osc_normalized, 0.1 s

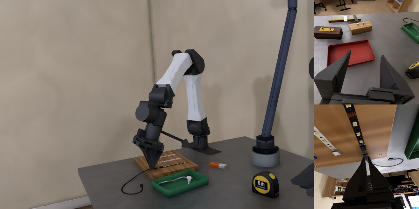R 375 -189 873, 42 -8 -91, 18 98 0, 9. L 298 351 954, 78 -44 -44, -53 -85 -9, 75. Camera 934 771 1280, -52 -84 -17, -84 54 -7

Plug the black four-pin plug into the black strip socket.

[-0.006, 0.003, -0.001, 0.000, 0.000, 0.000, 1.00, 0.000, 0.000, 0.000, 0.000, 0.000, 0.000, -1.00]
